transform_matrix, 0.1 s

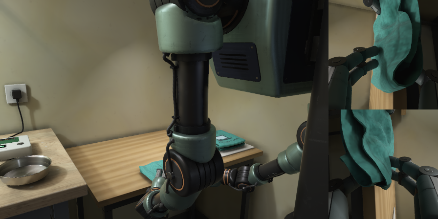R 464 -77 20, 87 47 -15, 17 0 98, 13, tips 0 -19 142, 12 11 143, -12 11 143. L 464 28 21, 73 -67 -13, -18 0 -98, 21, tips 0 24 144, 12 -15 145, -12 -15 145. Base. Camera -303 509 520, 83 -51 -24, -52 -85 1
right matrix: -0.461 0.173 0.870 0.464 0.883 -0.002 0.469 -0.077 0.083 0.985 -0.152 0.020; gripper: 0.013; thumb: 0.000 -0.019 0.142; index: 0.012 0.011 0.143; middle: -0.012 0.011 0.143
left matrix: -0.661 -0.177 0.729 0.464 -0.741 0.001 -0.671 0.028 0.118 -0.984 -0.132 0.021; gripper: 0.021; thumb: 0.000 0.024 0.144; index: 0.012 -0.015 0.145; middle: -0.012 -0.015 0.145
base: 0.000 0.000 0.000

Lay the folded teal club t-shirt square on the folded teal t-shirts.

right matrix: -0.462 0.161 0.872 0.459 0.884 0.000 0.468 -0.077 0.076 0.987 -0.142 0.022; gripper: 0.017; thumb: 0.000 -0.022 0.144; index: 0.012 0.012 0.145; middle: -0.012 0.013 0.145
left matrix: -0.663 -0.159 0.732 0.460 -0.741 0.002 -0.671 0.027 0.105 -0.987 -0.119 0.022; gripper: 0.024; thumb: 0.000 0.026 0.145; index: 0.012 -0.016 0.146; middle: -0.012 -0.016 0.146
